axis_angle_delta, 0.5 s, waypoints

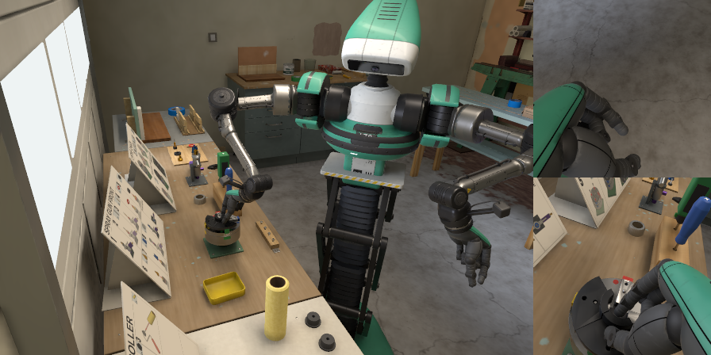R 304 -406 132, 24 -31 -92, -78 -63 1, 6, tips 17 32 124, 15 61 126, 7 45 63, -10 43 56, -22 42 51. L 461 327 243, 44 17 -88, 77 -57 28, 13, tips 15 -27 124, 15 -66 125, 7 -44 74, -10 -40 66, -22 -39 60. Base. Camera 1266 99 832, -84 -31 -45, -36 93 3

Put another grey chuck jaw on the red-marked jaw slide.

right position: -1.1 1.4 2.1; gripper: 1.1; thumb: -0.2 -0.4 0.0; index: 0.0 0.3 0.0; middle: -0.1 -0.2 1.0; ring: 0.0 -0.2 0.9; little: 0.0 -0.2 0.7
left position: 0.0 0.0 0.0; gripper: 1.3; thumb: 0.0 0.0 0.0; index: 0.0 0.0 0.0; middle: 0.0 0.1 -0.1; ring: 0.0 0.0 0.0; little: 0.0 0.0 0.0
base: 0.0 0.0 0.0
